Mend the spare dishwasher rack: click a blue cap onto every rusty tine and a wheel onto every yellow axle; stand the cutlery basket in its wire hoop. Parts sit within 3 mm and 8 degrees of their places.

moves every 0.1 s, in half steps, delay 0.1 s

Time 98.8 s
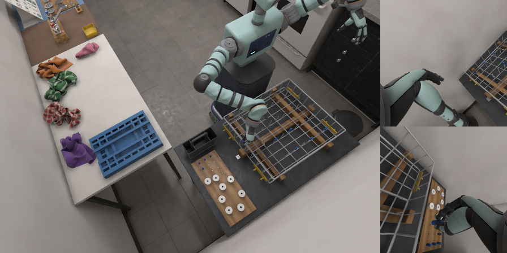C563 R546763358466594501494499400003t513531604i520546605m505547606e494707412 L659684446500600500448500586081t513510603i518411604m503410605e681668527

R596494550502490500500
R594496553502490500500
R593496555500490500500
R589498560500490500500
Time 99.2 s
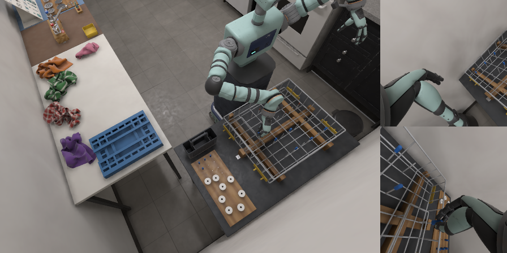C563 R567762368466594499502500400003t513531604i520546605m505547606e507706406 L659684446500600500448500586081t513510603i518411604m503410605e681668527

R588498562500492500500
R586496564500492500500
R586496564500490500500
R585496567500490500500
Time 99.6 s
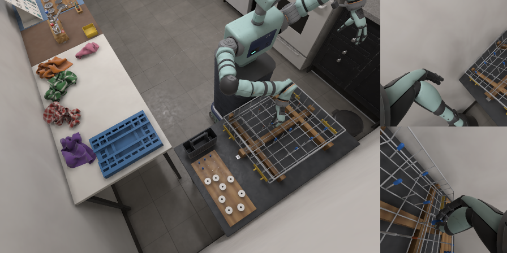C563 R587762382465594496509499400003t513531604i520546605m505547606e525704404 L659684446500600500448500586081t513510603i518411604m503410605e681668527

R583496567502490498500
R583496567502490498500
R581498568500490500500
R581498568500490500500
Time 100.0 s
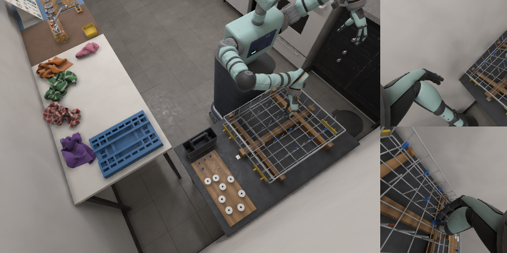C563 R606762396466594494516500401003t513531604i520546605m505547606e543701406 L659684446500600500448500586081t513510603i518411604m503410605e681668527

R581498570500490498500
R581500570500492498500t499504499e584506534
R577504570500492498500e581516539
R568512564502490498500
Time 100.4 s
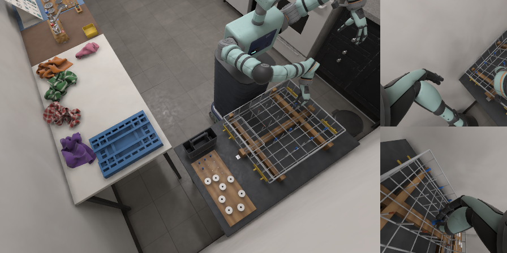C563 R624762411466594491523499403003t513531604i520546605m505547606e563700414 L660684446500600500448500586081t513510603i518411604m503410605e681668527

R556522554502490500500
R533532534
R513538514
R501524504
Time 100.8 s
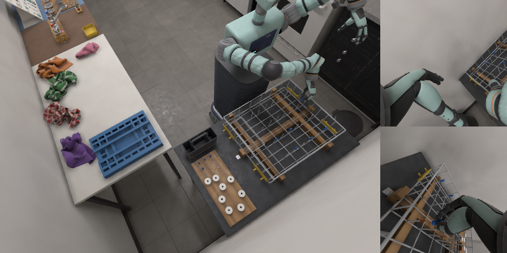C563 R635769421466594490528500404003t512531604i520545605m505547606e575704421 L660684446500600500448500586081t513510603i518411604m503410605e681668527

R496506501500500498500
R496498501
hold
hold
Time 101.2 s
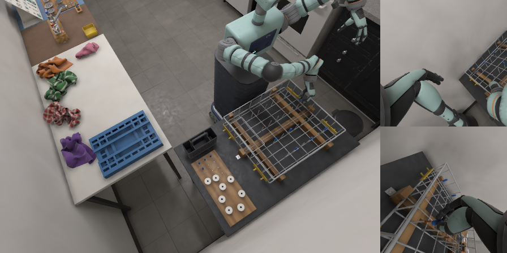C563 R635771421467594490528500404003t512531604i520545605m505547606e577706421 L659684446500600500448500586081t513510603i518411604m503410605e681668527

hold
R496498499
R493498497
hold
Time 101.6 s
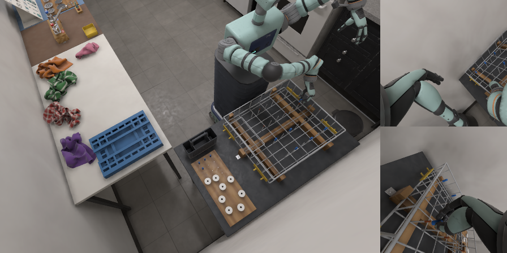C563 R635771421467594490528500404003t512531604i520545605m505547606e576707421 L660684446500600500448500586081t513510603i518411604m503410605e681668527

hold
hold
R500496502
R504498501
R502508502
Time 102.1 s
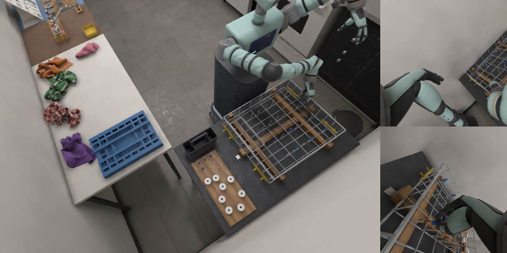C563 R635771421467594490528500404003t512531604i520545605m505547606e576707421 L660684446500600500448500586081t513510603i518411604m503410605e681668527

R500518500
R496522501
R494520501t499503499
R496516501t500501500i500499500m500499500
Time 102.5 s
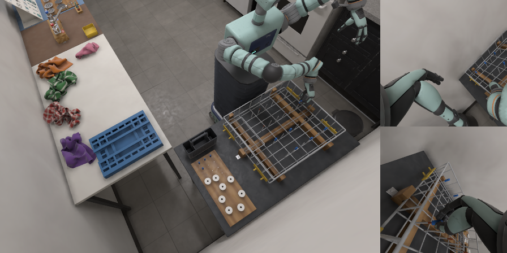C563 R636775421467594490528500404003t512531604i520545605m505547606e577709421 L660684446500600500448500586081t513510603i518411604m503410605e681668527

R496510501t500499500i500501500m500501500
R496504501t500499500i500502500m500502500
Rt500498500i500503500m500502500
Rt500497500i500503500m500503500
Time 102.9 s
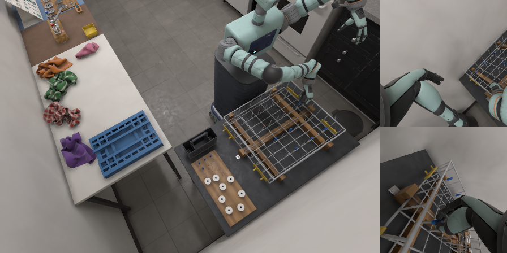C563 R635778421467594490528500404005t512530605i520546605m505548606e578711421 L660684446500600500448500586081t513510603i518411604m503410605e681668527

Rt500494500i500506500m500506500
R496484501i500507500m500507499e498498498
R498470500m500505499e496490499
R499468494i500504500e496488499
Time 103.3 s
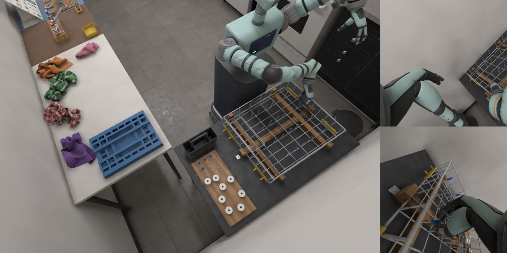C563 R635777421467594490528500404015t512525605i520552605m505554606e577711421 L660684446500600500448500586081t513510603i518411604m503410605e681668527

R500474488e495494497
R500484482e495502495
R500492478e495510493
R499500486
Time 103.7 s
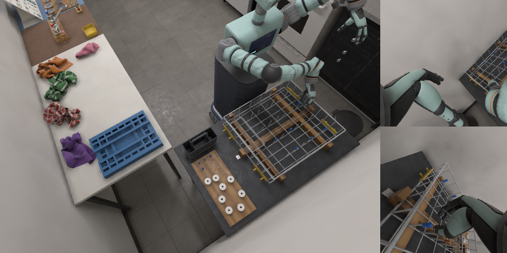C563 R636772418467594490528500404020t512524605i520556605m505556605e576709420 L660684446500600500448500586081t513510603i518411604m503410605e681668527

R499504496
hold
R496498503
hold
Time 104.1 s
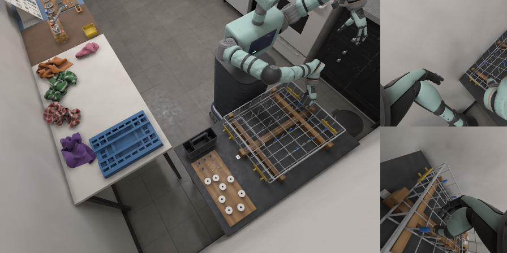C563 R636773416467594490528500404020t512524605i520556605m505556605e576710420 L660684446500600500448500586081t513510603i518411604m503410605e681668527

hold
R496504501
R496512501
R498514500
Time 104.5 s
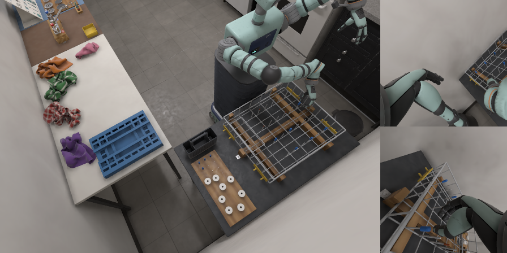C563 R636773416467594490528500404020t512524605i520556605m505556605e576710420 L660684446500600500448500586081t513510603i518411604m503410605e681668527

R498514500
R496516501t502499500
R496520499t503499500
R493522497
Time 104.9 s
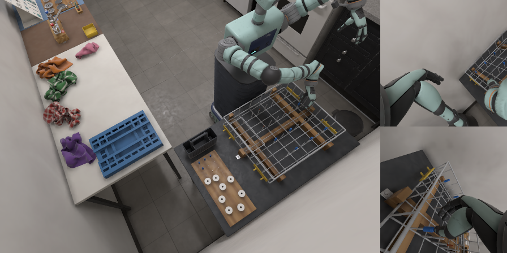C563 R637776416467594490528500404019t509525604i520556605m505556605e576713420 L659684447500600500448500586081t513510603i518411604m503410605e681668527

R493524497t506498501
R493524495t508497502
Rt510496502
Rt511496502
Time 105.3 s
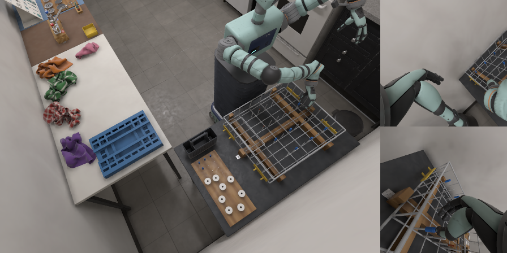C563 R637776417467594491528500404018t507525603i520556605m505556605e577713420 L659684447500600500448500586081t513510603i518411604m503410605e681668527

Rt512496502
R489518496t514496502
R489498496t515496503
R487474494t515496503
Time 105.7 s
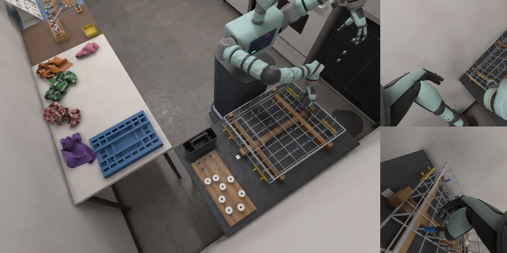C563 R637776416466594491528501404019t510524603i520556605m505556605e576713420 L659684447500600500448500586081t513510603i518411604m503410605e681668526

R472452481498502498500
R451436467498504498500t499501500
R428446455498508500500t492502499
R414464446500510500500t491503499e423480460
